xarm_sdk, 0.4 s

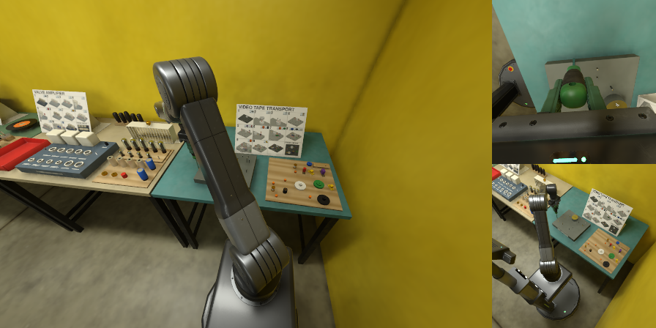R 519 365 1017, 0 0 -100, 100 -6 0, 32. Base. Head 8 43. Camera -87 14 1527, 72 10 -69, 14 -99 0
arm.set_servo_cartesian([518.9, 365.2, 1017.3, -179.8, -0.2, 86.7])
arm.set_gripper_position(245)
base.move(0.0, 0.0, 0.0)
head.move(8.1, 43.5)

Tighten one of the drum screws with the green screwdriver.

arm.set_servo_cartesian([526.1, 362.7, 1053.4, -179.8, 0.1, 94.6])
arm.set_gripper_position(168)
base.move(0.1, -0.1, 0.0)
